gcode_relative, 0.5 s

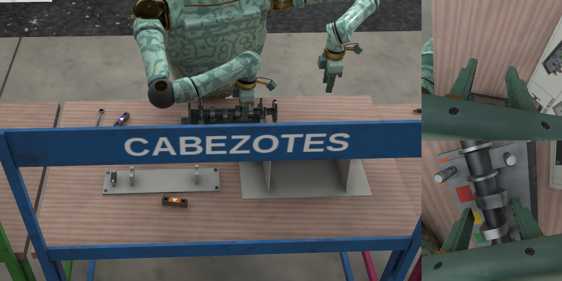R 347 6 107, -3 0 -100, 96 -28 -3, 52. L 390 293 186, -1 -1 -100, 96 -28 0, 41. Base. Camera 1639 -571 1359, -67 24 -70, 32 95 1

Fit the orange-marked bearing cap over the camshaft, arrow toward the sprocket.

T1 G91 G1 X0.9 Y-0.6 Z14.5
